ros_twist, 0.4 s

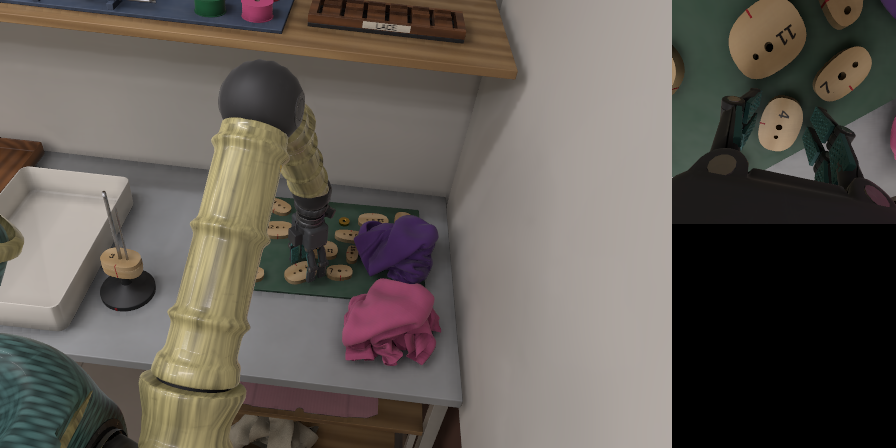R 760 -278 36, 0 0 -100, -74 -68 0, 65. Base. Camera -204 -416 1058, 74 6 -67, 15 -99 8

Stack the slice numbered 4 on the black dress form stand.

twist: {linear: {x: -0.001, y: 0.001, z: -0.021}, angular: {x: 0.00, y: 0.00, z: 0.00}}
gripper: {position: 0.065}
cmd_vel: {linear: {x: 0.000, y: 0.000}, angular: {z: 0.000}}
